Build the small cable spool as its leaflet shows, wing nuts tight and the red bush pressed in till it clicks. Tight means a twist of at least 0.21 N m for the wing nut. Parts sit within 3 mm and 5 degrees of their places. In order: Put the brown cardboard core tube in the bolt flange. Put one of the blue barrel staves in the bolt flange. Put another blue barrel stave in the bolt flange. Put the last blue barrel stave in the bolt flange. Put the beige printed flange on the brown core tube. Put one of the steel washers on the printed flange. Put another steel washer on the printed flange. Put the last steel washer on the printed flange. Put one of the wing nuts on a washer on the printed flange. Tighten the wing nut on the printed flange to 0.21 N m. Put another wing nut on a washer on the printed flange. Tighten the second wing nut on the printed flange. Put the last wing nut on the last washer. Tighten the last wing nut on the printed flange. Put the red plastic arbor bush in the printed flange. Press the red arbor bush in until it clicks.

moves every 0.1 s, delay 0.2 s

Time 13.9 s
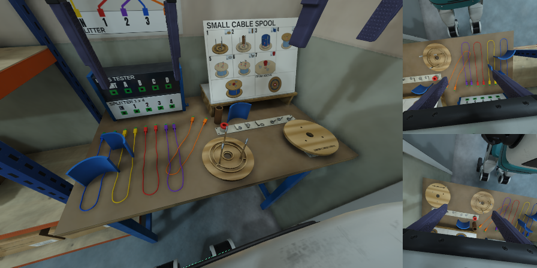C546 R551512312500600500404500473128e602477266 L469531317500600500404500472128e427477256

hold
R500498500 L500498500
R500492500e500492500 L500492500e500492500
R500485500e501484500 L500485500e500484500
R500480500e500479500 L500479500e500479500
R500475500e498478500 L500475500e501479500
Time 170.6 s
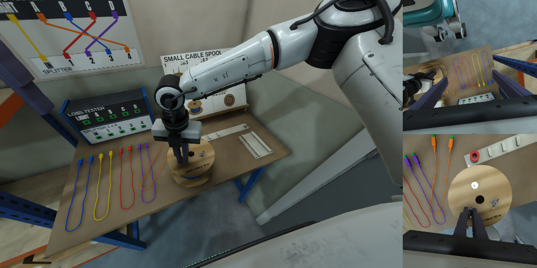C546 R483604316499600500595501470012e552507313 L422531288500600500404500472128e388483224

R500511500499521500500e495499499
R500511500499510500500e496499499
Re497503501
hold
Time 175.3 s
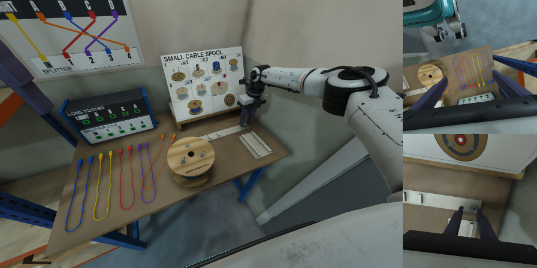C546 R560621386500600500592500539037e579537316 L422531288500600500404500472128e388483224

hold
hold
R500505501
R499511501500500499500
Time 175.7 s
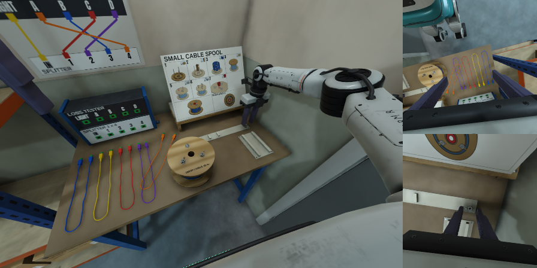C546 R561621387500600500592500540037e579537316 L422531288500600500404500472128e388483224

R499513500
R500511500
R501507501
R500504500
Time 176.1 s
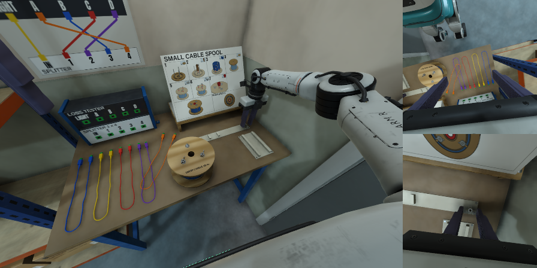C546 R561626387501600500592500540037e577540316 L422531288500600500404500472128e388483224

hold
hold
hold
R500500500500500500478
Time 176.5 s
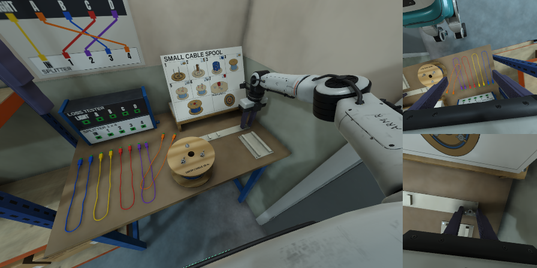C546 R561627387500600500592500540037e577540316 L422531288500600500404500472128e388483224

hold
hold
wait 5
R499487499500499500500
R495475497500497500500
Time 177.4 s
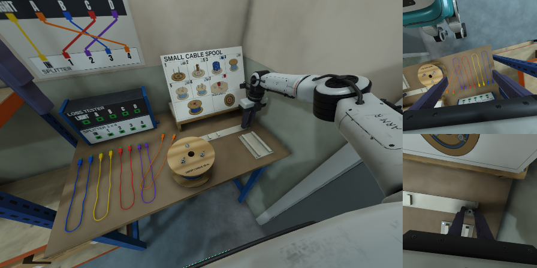C546 R561627387500600500592500540027e577540316 L422531288500600500404500472128e388483224

R484470489500489500500e513474495
R472473480500480500500
R465479475500474500500
R461485473499471500500
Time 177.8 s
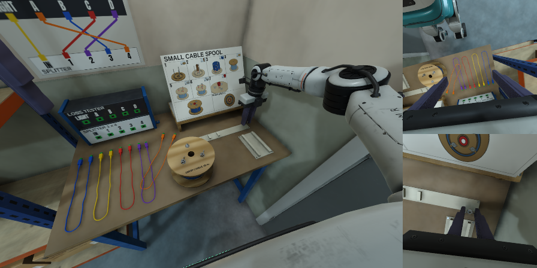C546 R556617384501600501586499551027e582530315 L422531288500600500404500472128e388483224

R459487472499471500500
R459487471499471500500
R459488471499470500500
R459488472499470500500
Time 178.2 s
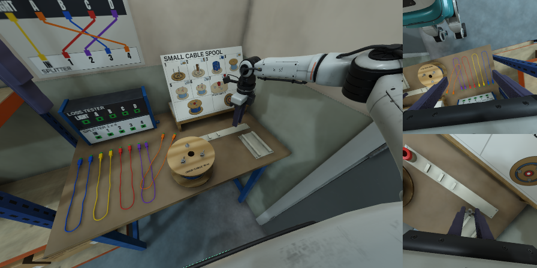C546 R539610372501600501557498582027e583524314 L422531288500600500404500472128e388483224

R459488472499471501500e487488502
R460487472499471501500e486489502
R460487471499471500500
R460488472499471500500
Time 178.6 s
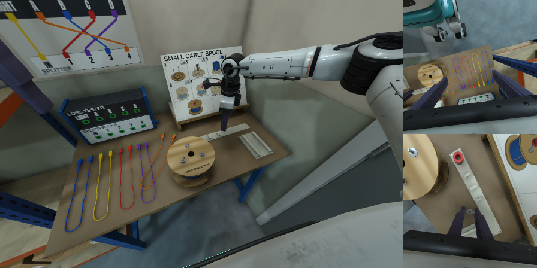C546 R520604359500600501514499599027e578520314 L422531288500600500404500472128e388483224

R459488472500471500500
R459488472500470500500
R460488472500471500500
R462488473499472500500
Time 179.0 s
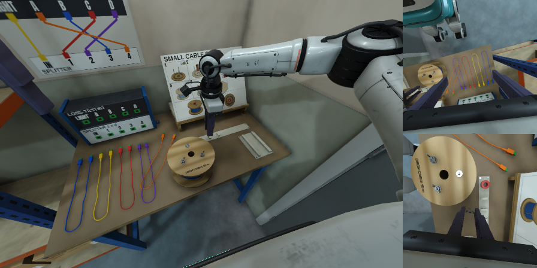C546 R502599347500600501469499595027e568518316 L422531288500600500404500472128e388483224

R469490478499477500500
R478494484500484500500e482495499
R488497492500492500500
hold
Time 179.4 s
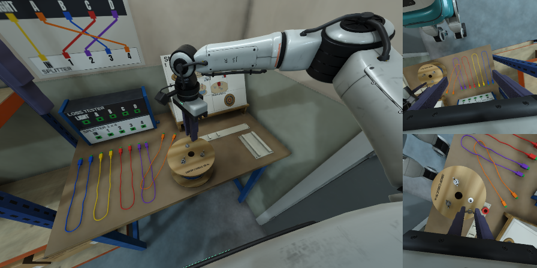C546 R487594336501600501435500576027e558516316 L422531288500600500404500472128e388483224

hold
R501500500500500501500
hold
R500500500500500500500
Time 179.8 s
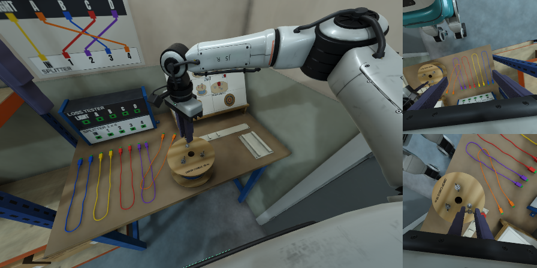C546 R485593335500600501432500573027e558515316 L422531288500600500404500472128e388483224

R500502501
R499510500
R499517499
R499516499
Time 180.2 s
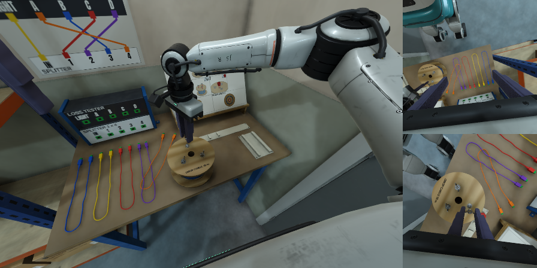C546 R485594335500600501432499573027e557516316 L422531288500600500404500472128e388483224

R499512499
R500510500
R500509500
R500508500
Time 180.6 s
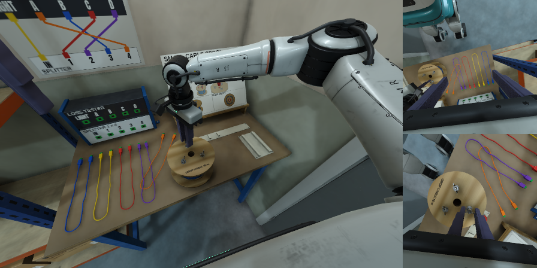C546 R485600334500600501432500573027e557519317 L422531288500600500404500472128e388483224

hold
hold
R500502501500524500500
R500502501500548500500
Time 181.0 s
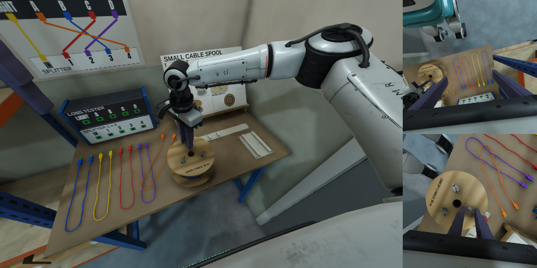C546 R485602334500600501432500573027e557520317 L422531288500600500404500472128e388483224

R500502501500556500500e497492498
R500502501500557500500
R500502501500558500500
R500502501500558501500
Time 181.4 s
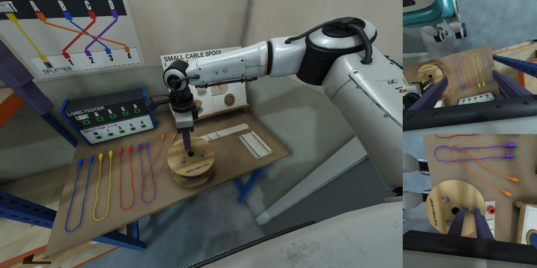C546 R485602334501600500503500600027e555517316 L422531288500600500404500472128e388483224

R500502501500558500500e497490497
R500502501500557500500
R500502501500557500500
R500502501501557500500
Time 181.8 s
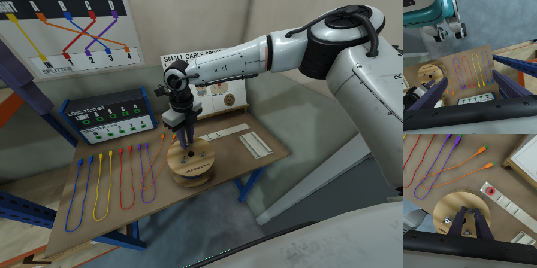C546 R485602334500600500579500562027e554513315 L422531288500600500404500472128e388483224

R500502500501558500500
R500502500500558500500
R500502500500557500500e492488495
R500502500500556500500
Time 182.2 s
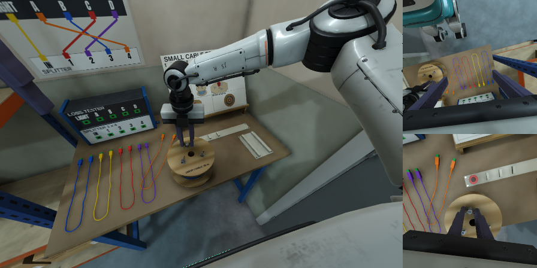C546 R485602334500600500598500479027e553510314 L422531288500600500404500472128e388483224

R500502501500549500500
R500502501500539500500
R500502501500522500500
R500502501500508500500
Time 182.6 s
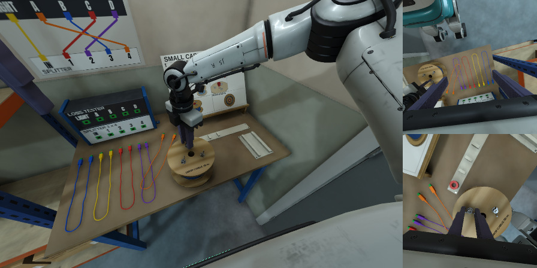C546 R485602334500600500559500420027e550505312 L422531288500600500404500472128e388483224

hold
hold
R500502501500500500510
R500502501500500500507
hold
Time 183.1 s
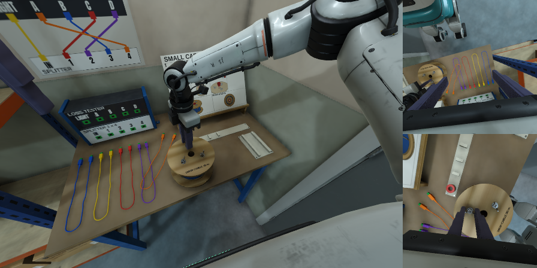C546 R485602334500600500554500416027e550505312 L422531288500600500404500472128e388483224

R499501500
R499499500500496500500
R500499500500475500500
R501500500500453500500
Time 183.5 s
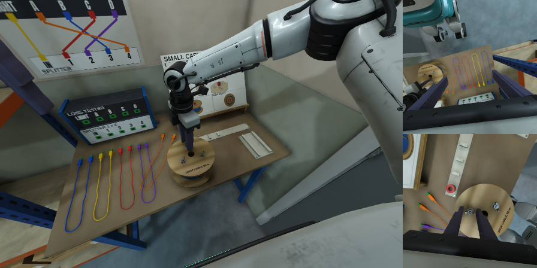C546 R485603334500600500556500417034e550505312 L422531288500600500404500472128e388483224

R500500500500444500500
R500500500500443500500
R500500500500443500500
R500500500500442500500e504508503
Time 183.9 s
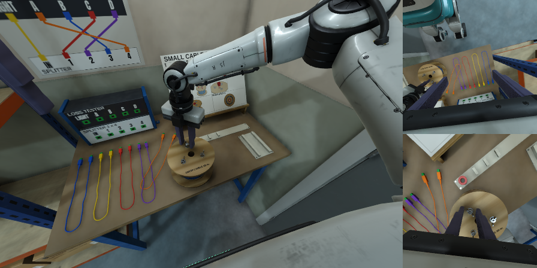C546 R485603334500600500598500481034e553510314 L422531288500600500404500472128e388483224

R500500500500442500500
R500500500500443500500
R500501500499443500500
R500500500500442500500
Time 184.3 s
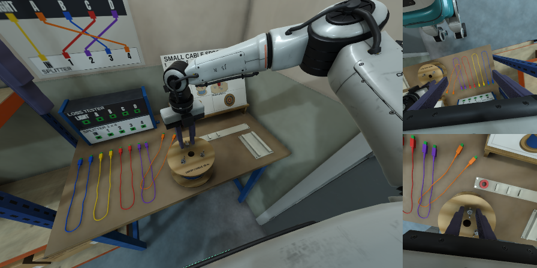C546 R485603334500600500577499564034e555514315 L422531288500600500404500472128e388483224

R500500500500442500500e501506502
R500500500500443500500
R500500500500443500500
R500500500500442500500
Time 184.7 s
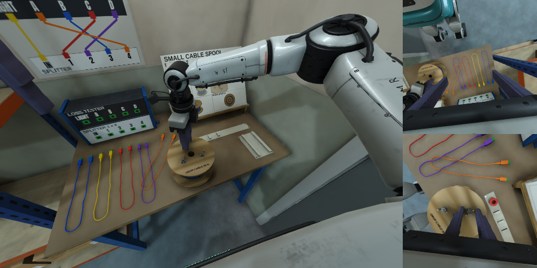C546 R485603335500600500500500600034e556518316 L422531288500600500404500472128e388483224

R500500500500442500500
R500501500499443500500e500504501
R500501500500443499500
R500500500500442500500
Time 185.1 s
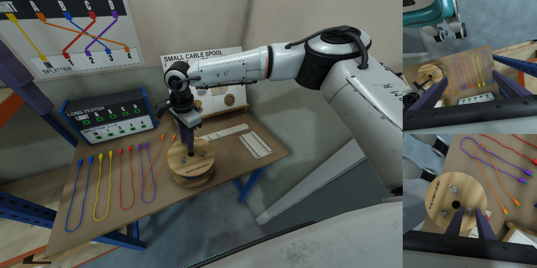C546 R485603334500600500422500563034e557521317 L422531288500600500404500472128e388483224

R500500499500442500500
R500500500500444500500
R500500500500451500500
R500500500500461499466
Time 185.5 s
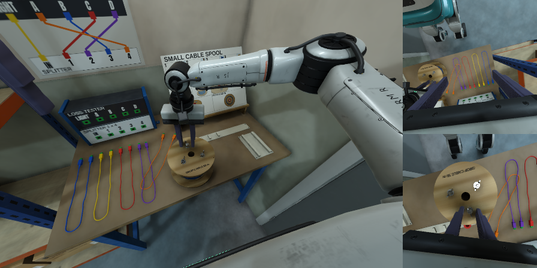C546 R485603334500600500402500480034e558524318 L422531288500600500404500472128e388483224

R500500500500478499500
R500500500500493500500
hold
hold
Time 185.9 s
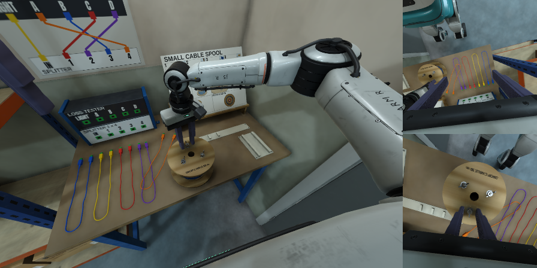C546 R485603334500600500416500446028e558525318 L422531288500600500404500472128e388483224

hold
R500500500500504500500
R500500500500523500500e499495499
R500501500500544500500
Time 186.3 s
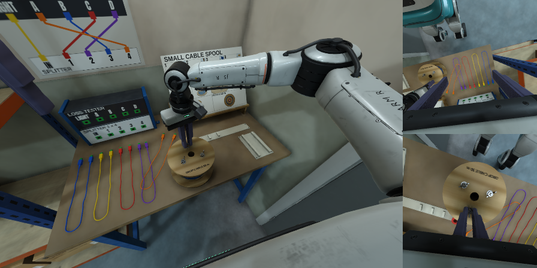C546 R485603334500600500415500448013e558525318 L422531288500600500404500472128e388483224

R500501500500552500500
R500501500500553500500
R500501500500554500500e498493499
R500501500500554500500
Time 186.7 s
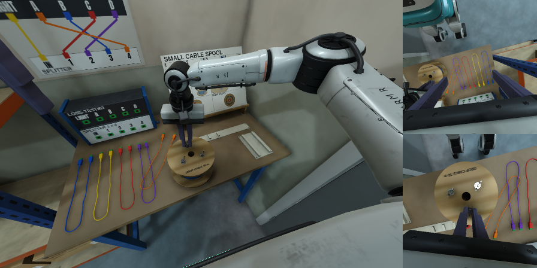C546 R485603334500600500402500519013e557523317 L422531288500600500404500472128e388483224

R500501500500554500500
R500501500500554500500
R500501500500554500500
R500501501500554500500e497492498
